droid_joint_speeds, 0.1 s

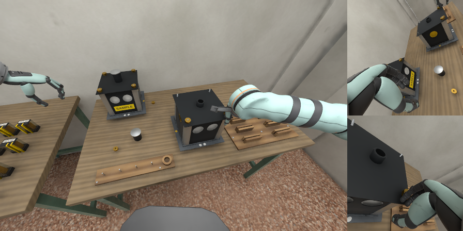R joints 71 65 -62 125 86 -113 130, 474 -206 1001, 0 -1 -100, 94 -34 1, 29, tips 13 17 104, 17 58 105, 2 58 104. L joints 64 111 -56 104 143 -65 -10, 437 423 1123, 0 0 -100, -82 57 0, 36, tips 13 -15 105, 18 -63 106, 3 -64 105. Torso joints 269. Base. Head 2 42. Camera 125 3 1395, 68 2 -74, 3 -100 0

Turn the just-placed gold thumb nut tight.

[-0.19, 0.01, 0.23, -0.14, -0.30, 0.60, -0.98, 0.61, 0.000, 0.000, 0.000, 0.004, 0.014, 0.001, 0.000, 0.000, 0.000, 0.01, -0.03, 0.01, -0.01, -0.03, -0.02, 0.04, 0.55, 0.000, 0.000, 0.000, 0.000, 0.000, 0.000, 0.000, 0.000, 0.000, 0.000, 0.000, 0.000, 0.00, 0.00, 0.00]
